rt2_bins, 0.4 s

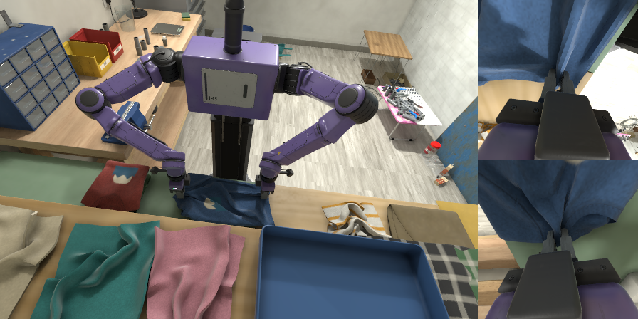R 377 -158 794, 1 1 -100, 99 12 1, 14. L 330 188 795, 0 0 -100, -99 -12 -1, 14. Base. Camera 913 91 1686, -65 -2 -76, -11 99 6

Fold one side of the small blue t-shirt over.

0 128 128 127 128 127 128 233 128 128 128 128 128 128 233 128 128 128
